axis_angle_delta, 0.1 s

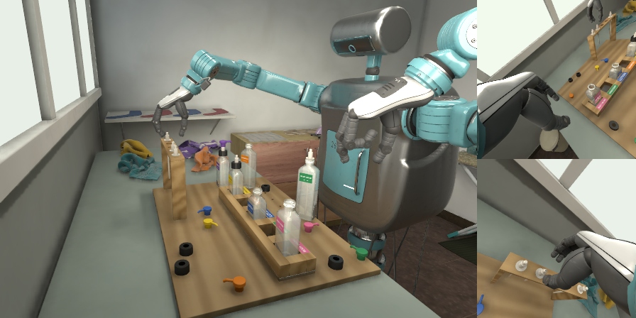R 641 -169 266, 0 0 -100, 97 -25 0, 40, tips 15 19 124, 24 74 125, 6 74 125. L 386 347 312, -6 -20 -98, -95 30 0, 25, tips 15 -19 124, 15 -74 125, 7 -44 74. Base. Camera 749 745 447, -32 -90 -28, -94 33 2

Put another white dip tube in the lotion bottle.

right position: -0.1 0.0 -2.4; gripper: 3.3; thumb: 0.0 0.4 0.0; index: -0.1 -0.1 0.0; middle: 0.0 -0.2 0.0
left position: 0.0 0.0 0.0; gripper: 2.5; thumb: 0.0 0.0 0.0; index: 0.0 0.0 0.0; middle: 0.0 0.0 -0.1
base: 0.0 0.0 0.0
